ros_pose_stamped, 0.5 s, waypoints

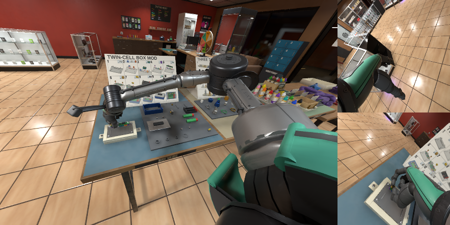R 559 -132 35, 6 0 -100, 99 -11 6, 0, tips 13 37 107, 24 54 109, 7 44 73, -10 41 65, -22 40 59. L 477 360 298, 0 0 -100, -85 -53 0, 96, tips 15 12 123, 21 -106 124, 4 -106 125, -13 -107 122, -28 -104 102. Base. Head -40 30. Camera 130 -58 398, 59 -56 -59, -64 -76 9
right_pose: {position: {x: 0.5594, y: -0.1318, z: 0.0355}, orientation: {x: 0.744, y: 0.667, z: 0.019, w: 0.020}}
right_gripper: {position: 0.0000}
right_thumb: {thumb_x: 0.0127, thumb_y: 0.0366, thumb_z: 0.1067}
right_index: {index_x: 0.0237, index_y: 0.0539, index_z: 0.1085}
right_middle: {middle_x: 0.0066, middle_y: 0.0441, middle_z: 0.0727}
right_ring: {ring_x: -0.0097, ring_y: 0.0408, ring_z: 0.0651}
right_little: {little_x: -0.0217, little_y: 0.0403, little_z: 0.0588}
left_pose: {position: {x: 0.4770, y: 0.3595, z: 0.2976}, orientation: {x: -0.875, y: 0.485, z: -0.001, w: 0.000}}
left_gripper: {position: 0.0960}
left_thumb: {thumb_x: 0.0151, thumb_y: 0.0120, thumb_z: 0.1231}
left_index: {index_x: 0.0211, index_y: -0.1057, index_z: 0.1242}
left_middle: {middle_x: 0.0040, middle_y: -0.1062, middle_z: 0.1253}
left_ring: {ring_x: -0.0125, ring_y: -0.1069, ring_z: 0.1215}
left_little: {little_x: -0.0281, little_y: -0.1044, little_z: 0.1022}
base: {forward: 0.0000, left: 0.0000, turn_left: 0.000}
head: {pan: -0.704, tilt: 0.522}

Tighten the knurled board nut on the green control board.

right_pose: {position: {x: 0.5593, y: -0.1316, z: 0.0345}, orientation: {x: 0.744, y: 0.667, z: 0.019, w: 0.020}}
right_gripper: {position: 0.0005}
right_thumb: {thumb_x: 0.0197, thumb_y: 0.0398, thumb_z: 0.1045}
right_index: {index_x: 0.0194, index_y: 0.0503, index_z: 0.1054}
right_middle: {middle_x: 0.0066, middle_y: 0.0441, middle_z: 0.0728}
right_ring: {ring_x: -0.0098, ring_y: 0.0408, ring_z: 0.0644}
right_little: {little_x: -0.0215, little_y: 0.0403, little_z: 0.0588}
left_pose: {position: {x: 0.4776, y: 0.3601, z: 0.2974}, orientation: {x: -0.875, y: 0.484, z: -0.001, w: 0.000}}
base: {forward: -0.0002, left: 0.0000, turn_left: 0.001}
